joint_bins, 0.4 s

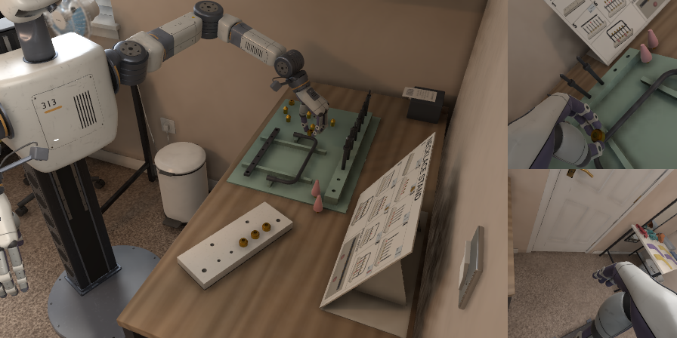R joints 91 71 -68 135 -112 103 -100, 442 -299 241, 0 -1 -100, 91 -41 0, 96, tips 15 -12 123, 21 106 124, 4 106 125, -13 107 122, -28 104 102. L joints 68 101 -81 96 91 -40 3, 444 605 91, 0 0 -100, -99 -12 0, 15, tips 15 -29 125, 24 -60 126, 6 -58 126, -10 -41 61, -21 -40 55. Torso joints 636. Base. Camera 1135 -402 897, -54 57 -62, 73 68 -1

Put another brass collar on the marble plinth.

128 128 128 128 128 128 128 255 128 128 128 128 128 128 128 128 128 128 128 128 128 128 128 126 99 144 156 69 102 206 1 128 128 128 128 128 128 128 128 128 128 128 128 128 128 128 128 128 128 128
